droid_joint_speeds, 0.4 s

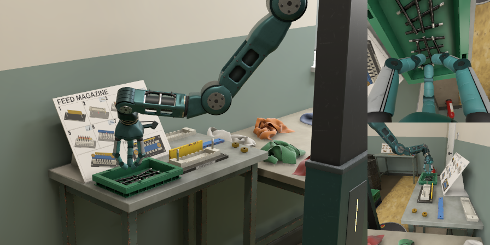R joints -39 30 66 -42 -93 -94, 493 238 75, 4 0 -100, -65 76 -3, 13, tips 0 -15 152, 13 7 152, -12 7 152. Torso joints 836. Base. Camera -785 1507 707, 61 -74 -27, -77 -64 0

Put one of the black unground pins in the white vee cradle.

[0.06, -0.29, 0.42, 0.36, 0.77, -1.26, 0.91, 0.000, 0.000, 0.000, 0.000, 0.000, 0.000, 0.000, 0.000, 0.000, 0.000, 0.000, 0.000, 0.000]
